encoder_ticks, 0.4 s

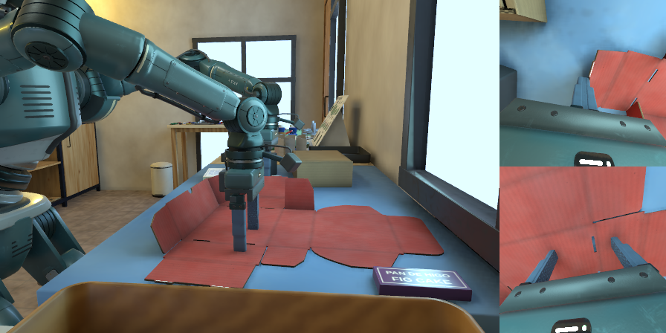R joints 103 13 -126 69 -64 65 47, 556 -97 15, 1 0 -100, -1 -100 0, 100. L joints 108 38 -123 80 -72 73 -146, 537 259 55, -1 2 -100, -2 -100 -2, 0. Torso joints 347. Base. Camera 690 -740 250, -19 97 -17, 98 19 -1
3219,2196,613,2829,1316,2786,2580,100,3273,2477,651,2959,1229,2878,388,0,347,0,0,2048

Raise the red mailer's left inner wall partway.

3204,2193,610,2824,1314,2777,2572,100,3333,2394,714,2945,1283,2967,455,4,346,0,0,2048
